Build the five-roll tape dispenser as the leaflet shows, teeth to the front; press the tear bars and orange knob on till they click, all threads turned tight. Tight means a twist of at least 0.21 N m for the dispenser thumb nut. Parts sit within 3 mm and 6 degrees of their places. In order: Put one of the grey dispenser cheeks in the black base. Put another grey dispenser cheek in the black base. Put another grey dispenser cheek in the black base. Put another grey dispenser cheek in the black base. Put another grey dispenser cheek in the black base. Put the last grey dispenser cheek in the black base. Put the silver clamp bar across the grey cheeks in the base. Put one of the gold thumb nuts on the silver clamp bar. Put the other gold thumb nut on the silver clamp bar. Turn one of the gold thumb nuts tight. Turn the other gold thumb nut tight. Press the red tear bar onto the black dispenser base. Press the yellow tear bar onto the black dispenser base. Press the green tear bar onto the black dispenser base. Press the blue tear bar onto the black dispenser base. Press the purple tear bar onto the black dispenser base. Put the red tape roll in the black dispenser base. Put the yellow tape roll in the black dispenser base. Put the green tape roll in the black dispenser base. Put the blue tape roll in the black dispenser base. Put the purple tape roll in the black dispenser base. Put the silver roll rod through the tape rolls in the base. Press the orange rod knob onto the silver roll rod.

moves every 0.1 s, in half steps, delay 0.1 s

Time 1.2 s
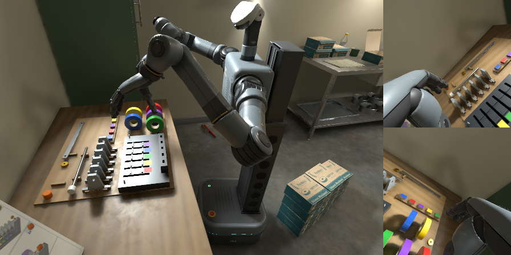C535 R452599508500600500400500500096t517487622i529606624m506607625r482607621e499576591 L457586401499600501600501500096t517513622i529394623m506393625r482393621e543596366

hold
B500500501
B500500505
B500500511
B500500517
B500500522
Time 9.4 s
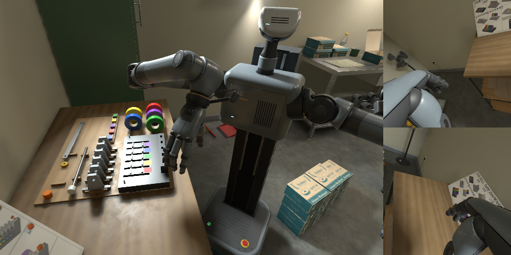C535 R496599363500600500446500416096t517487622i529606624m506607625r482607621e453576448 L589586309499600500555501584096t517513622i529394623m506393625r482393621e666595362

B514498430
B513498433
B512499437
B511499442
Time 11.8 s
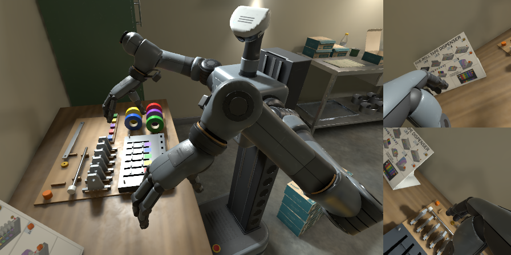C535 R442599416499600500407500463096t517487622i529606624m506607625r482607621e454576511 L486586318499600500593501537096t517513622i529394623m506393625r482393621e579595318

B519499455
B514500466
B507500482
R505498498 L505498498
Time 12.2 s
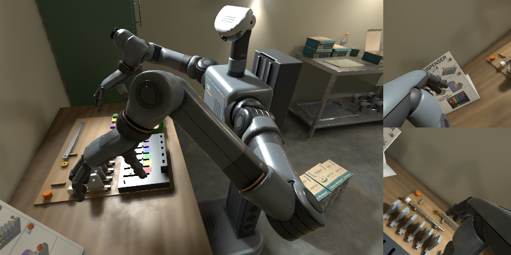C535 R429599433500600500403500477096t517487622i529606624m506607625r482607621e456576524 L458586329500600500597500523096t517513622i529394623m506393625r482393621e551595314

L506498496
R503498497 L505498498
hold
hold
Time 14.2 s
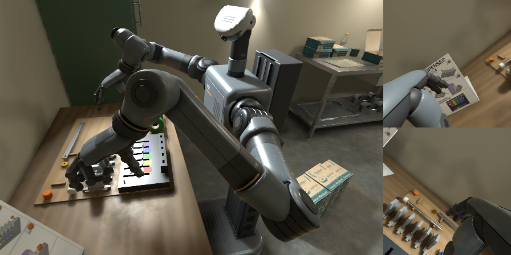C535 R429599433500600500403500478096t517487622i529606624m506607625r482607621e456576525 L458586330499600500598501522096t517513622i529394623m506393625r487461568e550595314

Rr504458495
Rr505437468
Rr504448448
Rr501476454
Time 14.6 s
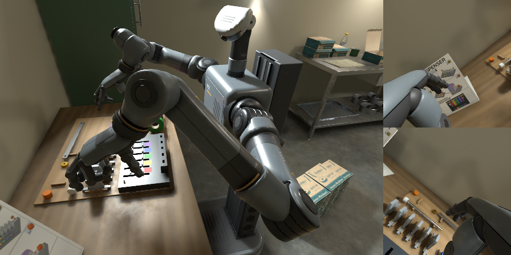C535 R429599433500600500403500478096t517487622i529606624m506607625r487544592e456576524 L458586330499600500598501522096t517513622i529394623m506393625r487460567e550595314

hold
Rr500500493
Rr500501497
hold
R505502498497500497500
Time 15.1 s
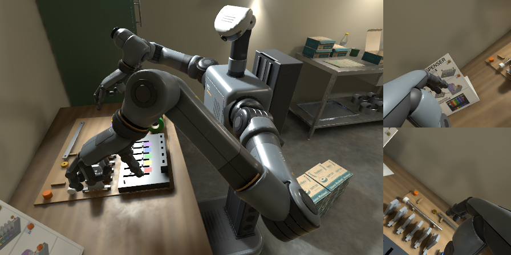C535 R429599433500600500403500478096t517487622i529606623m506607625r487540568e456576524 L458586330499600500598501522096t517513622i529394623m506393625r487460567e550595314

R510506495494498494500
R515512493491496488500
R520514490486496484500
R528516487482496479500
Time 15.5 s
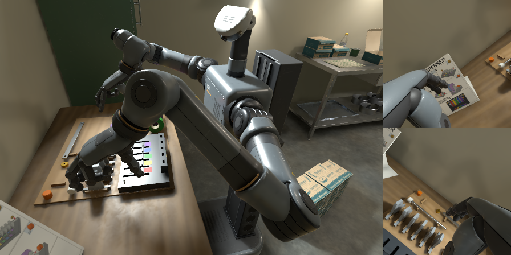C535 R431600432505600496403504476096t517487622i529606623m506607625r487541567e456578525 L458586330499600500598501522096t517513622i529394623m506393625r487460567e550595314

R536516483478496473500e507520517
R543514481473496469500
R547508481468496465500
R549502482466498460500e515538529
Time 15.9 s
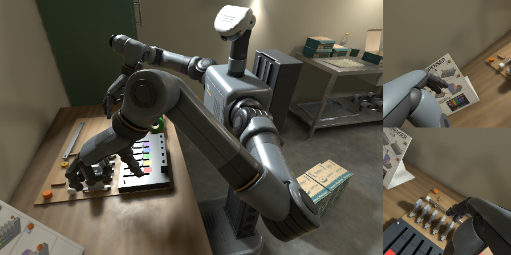C535 R439604428524595481406518472096t517487622i529606623m506607625r487541567e458583529 L458586330499600500598501522096t517513622i529394623m506393625r487460567e550595314

R551492482461502454500e518534528
R553480483458504451500e522542533
R550468486454506445500e525544530
R540454489452512440500e529546532
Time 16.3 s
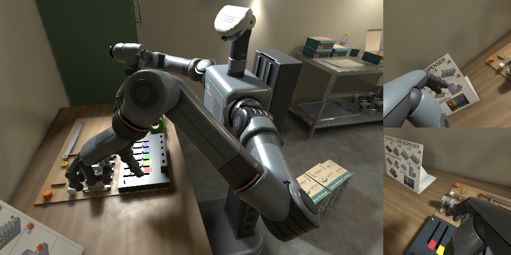C535 R451601423551574456415538464096t517487622i529606623m506607625r487541567e461591535 L458586330499600500598501522096t517513622i529394623m506393625r487460567e550595314

R527440497451516435500e534544536
R511430506449520430500e540544538
R490422516448524426500e543540539
R475416523449526424500e546536538
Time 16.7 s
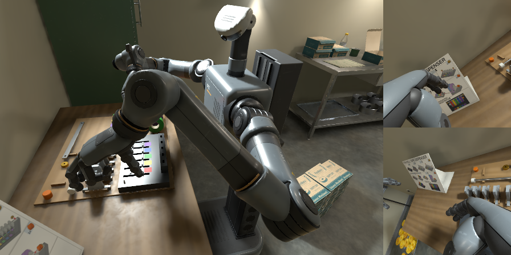C535 R458587421568523430433559454096t517487622i529606623m506607625r487541567e469600543 L458586330499600500598501522096t517513622i529394623m506393625r487460567e550595314

R466410528453524424500e540522531
R462410529455520424500e532514524
R455414530458518423500e527510520
R440424536461518420500e525506518
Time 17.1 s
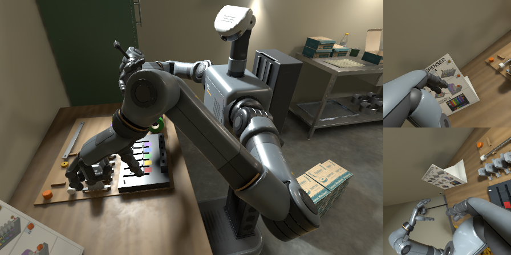C535 R451566426549461422461570440096t517487622i529606623m506607625r487541567e477605549 L458586330499600500598501522096t517513622i529394623m506393625r487460567e550595314

R426442541466520418500e525502518
R413466545467520414500e525502518
R405490546471520411500e525500518
R400518547475520406500e527500518
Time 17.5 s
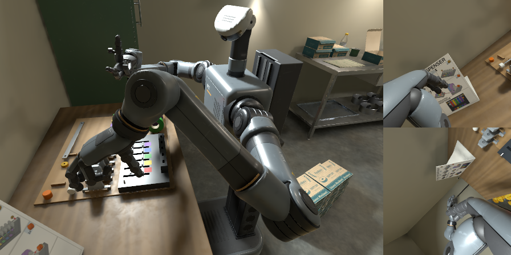C535 R431552437494423436499564423096t517487622i529606623m506607625r487541567e484605554 L458586330499600500598501522096t517513622i529394623m506393625r487460567e550595314

R403544546479520405500e524498515
R413570541482520404500e524498515
R427594537486518403500
R443612533490516399500
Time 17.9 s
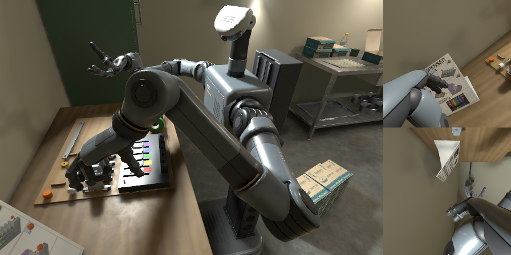C535 R410560446441435451523545414096t517487622i529606623m506607625r487541567e488604557 L458586330499600500598501522096t517513622i529394623m506393625r487460567e550595314

R460598524485514395500e509486505
R478552509479512399500e494484500
R492506497474512412500e479474493
R498480495473514422500e476472491
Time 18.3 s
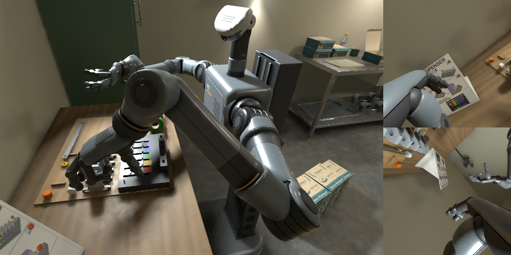C535 R400581452407491463536510407096t517487622i529606623m506607625r487541567e490601559 L458586330499600500598501522096t517513622i529394623m506393625r487460567e550595314

R503474497473516428500e481470493
R507478505473520428500e485474495
R505494527475526427500e494482498
R501522556483532428500e504498501
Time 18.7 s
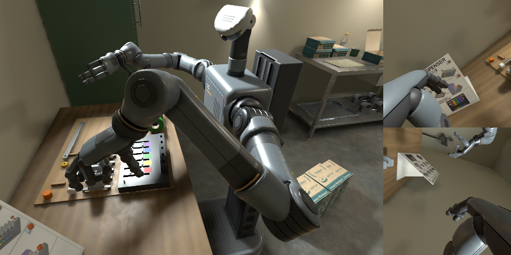C535 R400579452411536472519473406096t517487622i529606623m506607625r487541567e486595557 L458586330499600500598501522096t517513622i529394623m506393625r487460567e550595314

R500542577494534434500e514510507
R509552582499530438500e518516509
R521548578500526442500e520516509
R530544570502524448500e520514509
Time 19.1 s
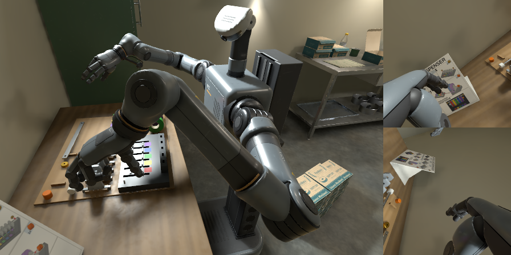C535 R402588467435574486480465408096t517487622i529606623m506607625r487541567e488597559 L458586330499600500598501522096t517513622i529394623m506393625r487460567e550595314

R536538564503520450500e520510509
R538532559504518455500e515506505
R540526553504516459500e513506505
R540522548505512463500e516506508
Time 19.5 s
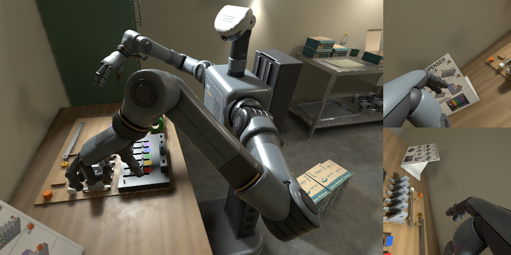C535 R411597481465594494455478413096t517487622i529606623m506607625r487541567e493600560 L458586330499600500598501522096t517513622i529394623m506393625r487460567e550595314

R538518541505510470500e513504505
R535512534503508474500
R530508528504506478500
R523508523504506482500
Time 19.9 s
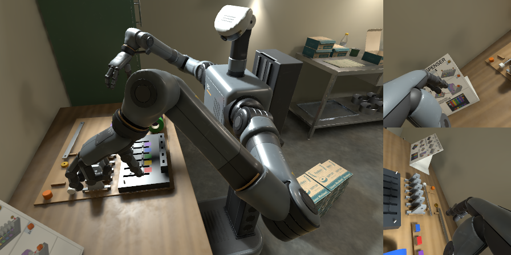C535 R420601490488599498445492417096t517487622i529606623m506607625r487541567e496601562 L458586330499600500598501522096t517513622i529394623m506393625r487460567e550595314

R519504518503504486500
R513502511502502490500
R506502506
hold
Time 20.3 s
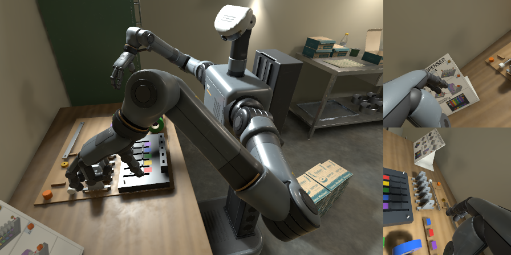C535 R425602494499600500442499419096t517487622i529606623m506607625r487541567e497601562 L458586330499600500598501522096t517513622i529394623m506393625r487460567e550595314

R500500500
hold
hold
L492508510500508500500t500496501i500503501m500504500
L484520522500518500500t500491502i499509501m500509500
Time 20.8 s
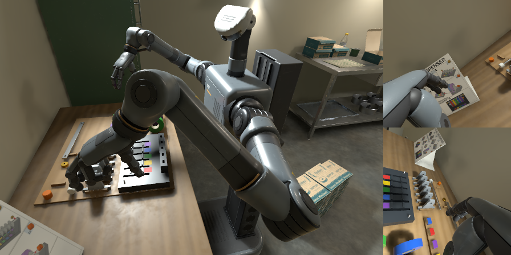C535 R425602495499600500442500419096t517487622i529606623m506607625r487541567e498601562 L458586330499600500598501521096t517513622i529394624m506393625r487460567e550595314

L472532537500530500500t500489501i499511501m500512500
L462540546501540503500t500488501i499512500m500512500
L458546551501544503500t500488500i499511500m500512500
L459546553501544503500t500488500i499512500m500512500
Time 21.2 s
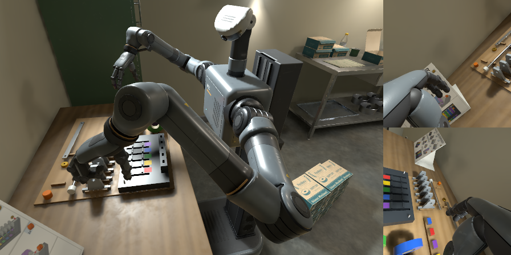C535 R425602495499600500442500419096t517487622i529606623m506607625r487541567e498601562 L450595340499600501600501493072t517498624i528410625m506409625r487460567e546599315

L459546553502544501500t500488500i499512500m500512500
L458546553502544501500t500488500i499511500m500512500
L458546553501544503500t500490500i499512500m500512500
L460546551501544503500t500491500i499507500m500511500
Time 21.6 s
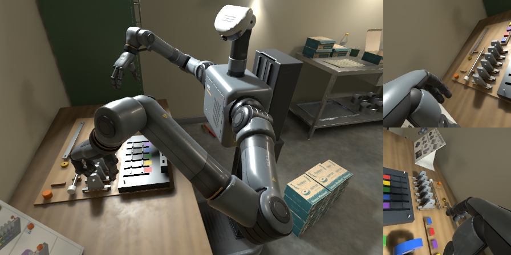C535 R425602495499600500442500419096t517487622i529606623m506607625r487541567e498601562 L442604350499600501593502464046t517485624i526423625m506422625r487460567e539602316

L460546551499544502500t500492500i499506500m500505500
L459546553501544503500t500497500m500503500
L459546553501544503500t500497500
L458546551501544503500t500495499i500504499m500504499r500500499
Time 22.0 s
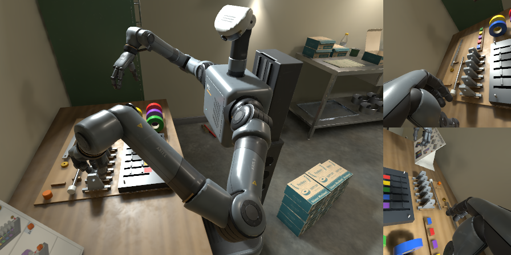C535 R425602495499600500442500419096t517487622i529606623m506607625r487541567e498601562 L433614361498600502576503435031t517477624i526430625m506430625r487460567e528608319

L458546551501544503500t500498500i500501500m500501500r500500499
L459546553499544502500r500501500
L459544553499544502500r500500501
L460544551502544501500
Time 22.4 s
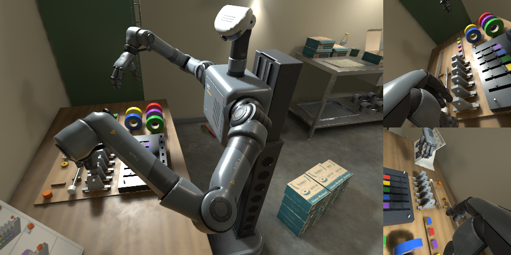C535 R425602495499600500442500419096t517487622i529606623m506607625r487541567e498601562 L423625374498600503546503412027t517475624i525431625m506432625r487460567e511613328

L460546551502544501500
L461546548499542502500
L473542535499530502500
L486534521499516502500
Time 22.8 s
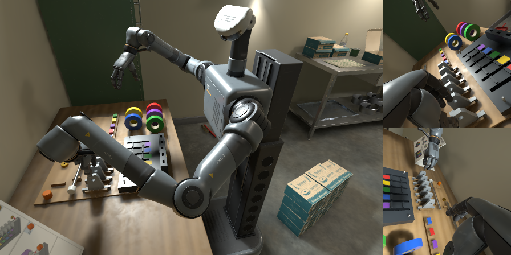C535 R425602495499600500442500419096t517487622i529606623m506607625r487541567e498601562 L415634384499600504520504402027t517475624i525431625m506431625r487460567e501614336

L495520507
hold
hold
hold
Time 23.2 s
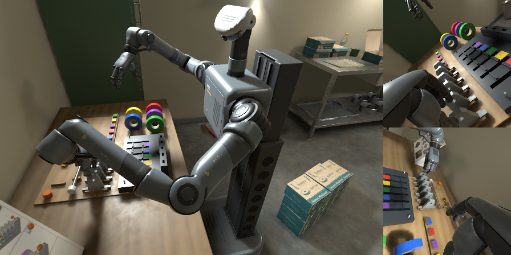C535 R425602495499600500442500419096t517487622i529606623m506607625r487541567e498601562 L414638385498600503516504401027t517475624i525431625m506431625r487460567e498615339

L502512501t500496500i500504500m500503500
L503526499t500494500i499506500m500505500
L503532499501500498500i499506500m500505500
L503528499t500495500i499506500m500505500
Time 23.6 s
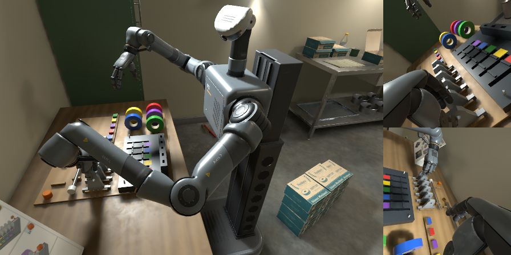C535 R425602495499600500442500419096t517487622i529606623m506607625r487541567e498601562 L414641385498600504516504401019t517471624i525436625m506435625r487460567e499616339

L503518499t500495500i499506500m500505500
Lt500495500i499506500m500505500
L500500500t500495500i499507500m500505500
Lt500499500i500502500m500505500
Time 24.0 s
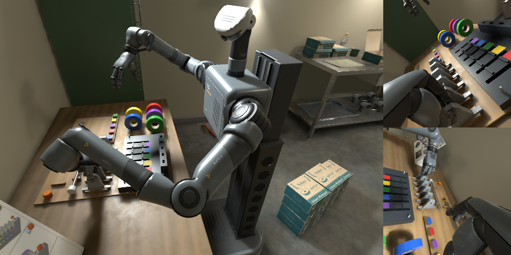C535 R425602495499600500442500419096t517487622i529606623m506607625r487541567e498601562 L414644385499600504516504401008t517466624i524442625m506441625r487460567e500618339

Li500501499m500506500
L500496500t500493498i500506498m500502499r500500499
L500480500t501484495i499509497m500504497r500500497
L506462502t502477492i499512496m500507495
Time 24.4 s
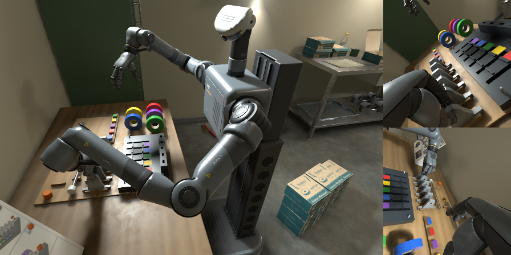C535 R425602495499600500442500419096t517487622i529606623m506607625r487541567e498601562 L414644385499600504516504401006t517467624i524444625m506444625r487460567e499618339

L530448511499500502500t503477492r500500497
L558444521499500504500i499512496m500508496r500500497
L590460533501500504500t503479492r500500497
L610482542501500504500i499513495m500509496r500500497
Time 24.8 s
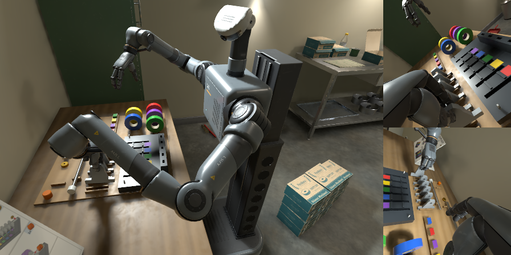C535 R425602495500600500442500419096t517487622i529606623m506607625r487541567e498601562 L423633388497600503516503401005t516465624i524444626m506443624r487460563e502616336

L616494544499500504500
L608498541499500504500r500500497
L578510530501500503500
L543520518
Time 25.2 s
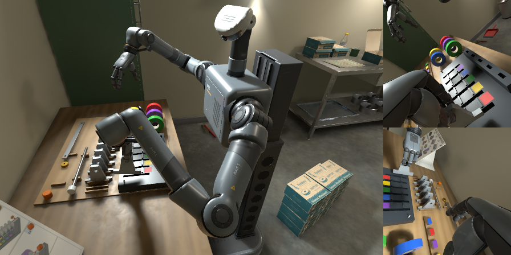C535 R425602495499600500442500419096t517487622i529606623m506607625r487541567e498601562 L447632397493600502516503401004t516465624i524444625m506443625r487460559e518621328

L517516506t504479492r500499498
hold
hold
Lr500499499
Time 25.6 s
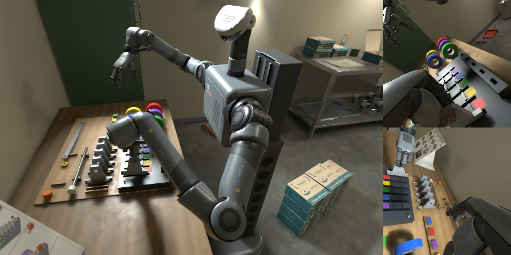C535 R425602495499600500442500419096t517487622i529606623m506607625r487541567e498601562 L450635398493600503517504401004t517465624i524444625m506443625r487459557e522622327

hold
L498502499502498494500
L498506499503496491500
L500510500
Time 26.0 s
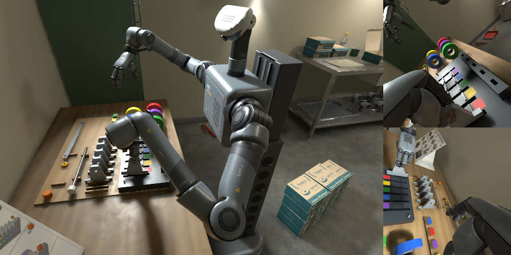C535 R425602495499600500442500419096t517487622i529606623m506607625r487541567e498601562 L450635398496600504518504402004t517465624i524444625m506443625r487458556e522623327

L502510501
L504510501
L504508501501500498500
L500508500499500496500
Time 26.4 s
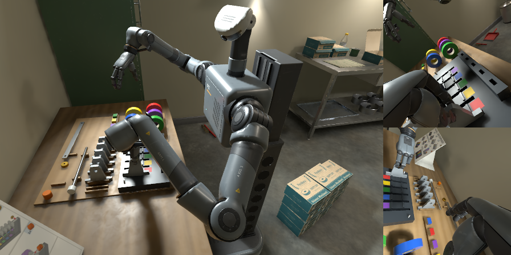C535 R425602495499600500442500419096t517487622i529606623m506607625r487541567e498601562 L451637399497600504518505402004t517465624i524444625m506443625r487458556e522623327

L494508498500500494500
L494510500500500494500
L496510501501500496500
L498510499501500498500
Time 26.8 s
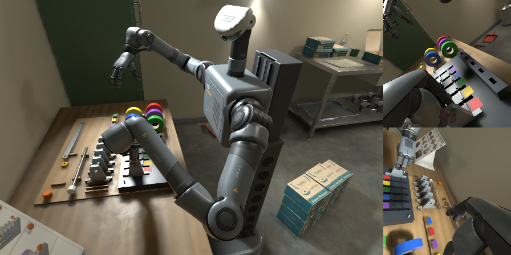C535 R425602495499600500442500419096t517487622i529606623m506607625r487541567e498601562 L450640399502600505519504402004t517465624i524444625m506443625r487458556e521624328

L500510500501500498500
L498510499501500498500
L498508499
hold
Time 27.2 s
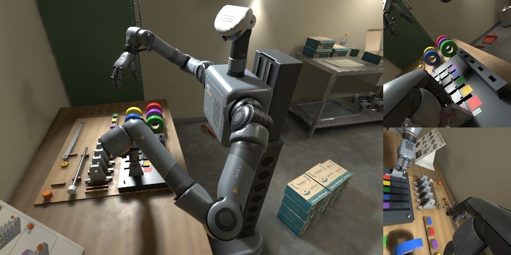C535 R425602495499600500442500419096t517487622i529606623m506607625r487541567e498601562 L449642398503600505519504402004t517465624i524444625m506443625r487458556e521624328

hold
Lt503486495i499508497m500506497
L500498500t501497499i500502499m500501499
L500496500t500501500i500499500m500499500
L500492500t500501500i500499500m500498500
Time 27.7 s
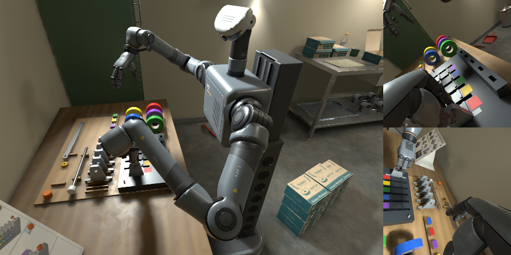C535 R425602495499600500442500419096t517487622i529606623m506607625r487541567e498601562 L449642399503600505519504402006t517466624i524444625m506443624r487458556e521624328

L498480499t500501500i500498500m500498500
L490472498t500502500i500498500m500498500
L455474496t500506500i501491500m500494500r500501502
L419482494499502502500t500509499i501488499m500490500r500501505
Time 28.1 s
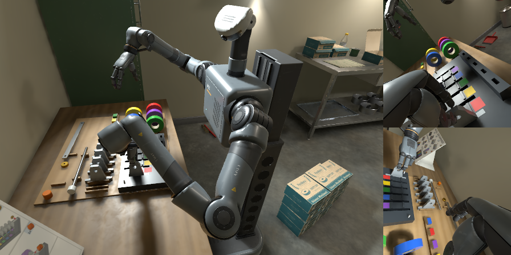C535 R425602495499600500442500419096t517487622i529606623m506607625r487541567e498601562 L447637398503600505519504402011t517468624i525441626m506440625r487458556e519623328

L396492492499502504500t500507499i501491499r500502506
L390496492498502506500t500503500r500501506
L392498493498502506500r500500505
L405500493r500500504
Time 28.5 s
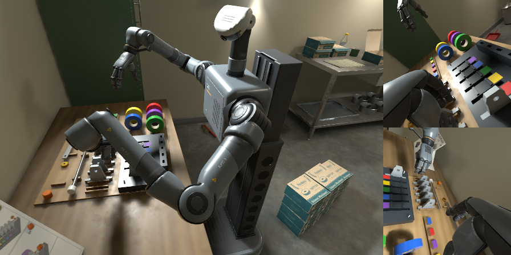C535 R425602495499600500442500419096t517487622i529606623m506607625r487541567e498601562 L425635397501600504517504402028t516476624i526431625m506431625r487460563e504619336

L436510496499500504500
L467518497
L489516496
hold
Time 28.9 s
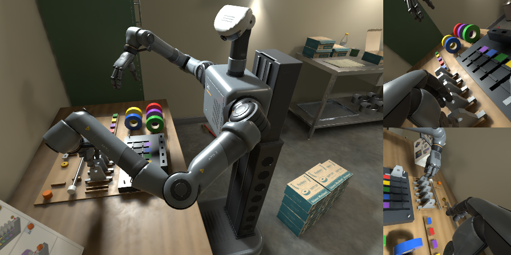C535 R425602495499600500442500419096t517487622i529606623m506607625r487541567e498601562 L413638396500600504516504401028t516475624i526431625m506431625r487460566e495615343

hold
hold
L499512502t500496500i500502500m500503500
L499524502t500494500i500505500m500505500
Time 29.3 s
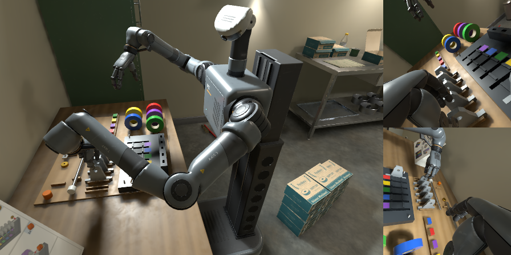C535 R425602495499600500442500419096t517487622i529606623m506607625r487541567e498601562 L413638396499600504517504401028t516475624i526431625m506431625r487460566e495616343

L499530502t500494500m500505500
L499528502t500495500i500505500m500505500
L502516501499502502500t500495500i500505500m500505500
Lt500495500i500505500m500505500
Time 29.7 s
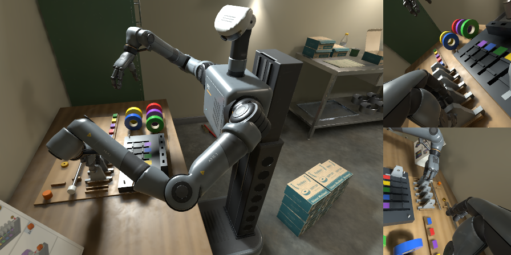C535 R425602495499600500442500419096t517487622i529606623m506607625r487541567e498601562 L412644396499600504516504401015t517468624i525436625m506437625r487460566e495618344

L500500500t500495500i500505500m500505500
Lt500495500i500505500m500505500
L500500500t500499500i500505500m500501500
L500498500t501494498i500502499m500502499
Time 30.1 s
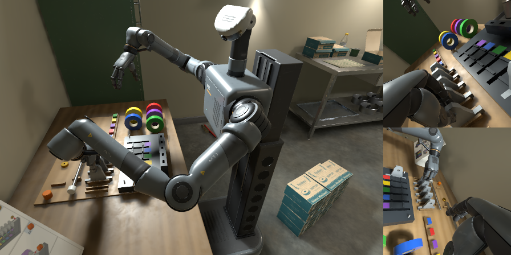C535 R425602495499600500442500419096t517487622i529606623m506607625r487541567e498601562 L412644396498600504516504401007t516465625i525441625m506442625r487460566e496618344

L501482498t502486495i500505498m500505497r500500498
L506462500t503479492i499508497m500509496r500500497
L530446511t502480492i499509496m500509495
L558444521t502480492i499511496m500510495r500500497e524492468
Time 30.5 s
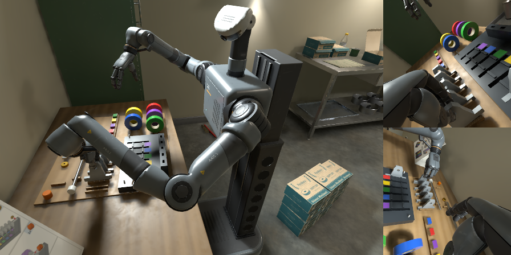C535 R425602495499600500442500419096t517487622i529606623m506607625r487541567e498601562 L414639396499600503516504401005t517463623i525441625m506442625r487460564e495617343

L589462530499498502500t502481493r500500497
L611484540501498503500
L618494543501498503500r500500497
L611498540501500503500
